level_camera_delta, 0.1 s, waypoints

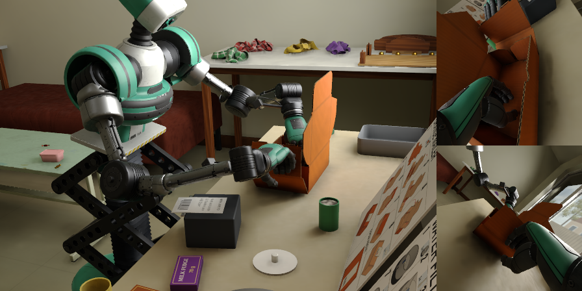R 116 495 1125, 35 83 43, 31 -54 79, 22, tips 15 28 124, 21 65 125, 4 66 125, -12 66 121, -27 68 109. L 192 554 1340, -1 100 0, -16 0 99, 23, tips 15 -28 124, 21 -66 125, 4 -65 125, -13 -66 121, -28 -68 109. Base. Camera 1311, -2 34 94, 100 6 0

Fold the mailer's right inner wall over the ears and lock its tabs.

R507497512501501506501t500500500i500500501m500499500r500500500l500500500 L500512500500501500499t502499500i500500500m500500500l500500500 B500500500
